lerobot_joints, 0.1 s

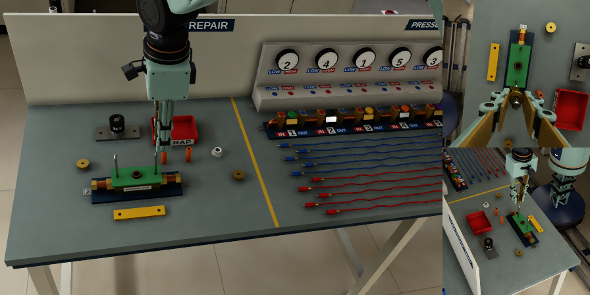R joints -35 41 95 0 43 -55, 703 472 178, 1 1 -100, 100 0 1, 28. Torso joints 157. Camera 5 567 876, 66 -23 -71, -21 -97 12
{"j1.pos": -34.9, "j2.pos": 41.1, "j3.pos": 95.3, "j4.pos": 0.5, "j5.pos": 42.8, "j6.pos": -55.2, "grip.pos": 16, "t1.pos": 157.3}

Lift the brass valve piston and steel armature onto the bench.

{"j1.pos": -32.1, "j2.pos": 41.2, "j3.pos": 99.5, "j4.pos": 0.0, "j5.pos": 39.1, "j6.pos": -57.7, "grip.pos": 0, "t1.pos": 157.0}
